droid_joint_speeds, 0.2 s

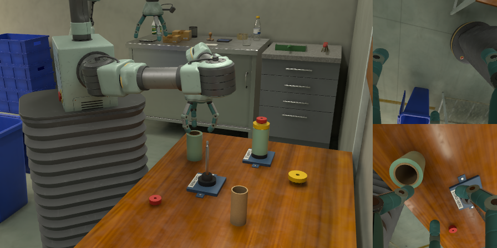R joints 98 50 -93 132 -120 116 -38, 351 -227 147, -7 -9 -99, -14 -99 10, 70, tips 0 -44 147, 37 21 147, -37 21 147. L joints -12 135 25 104 -78 104 -96, 383 355 374, 0 0 -100, 0 -100 0, 142, tips 0 82 147, 71 -41 147, -71 -41 147. Torso joints 366. Base. Camera -135 -1364 635, 34 87 -36, 93 -37 -1

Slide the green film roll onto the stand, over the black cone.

[-0.09, -0.24, 0.13, -0.03, -0.04, -0.15, 0.26, 0.51, 0.000, 0.000, 0.000, 0.000, 0.000, 0.000, 0.000, 0.000, 0.000, 0.00, 0.00, 0.00, 0.00, 0.00, 0.00, 0.00, 0.00, 0.000, 0.000, 0.000, 0.000, 0.000, 0.000, 0.000, 0.000, 0.000, 0.000, 0.000, 0.000, 0.00]
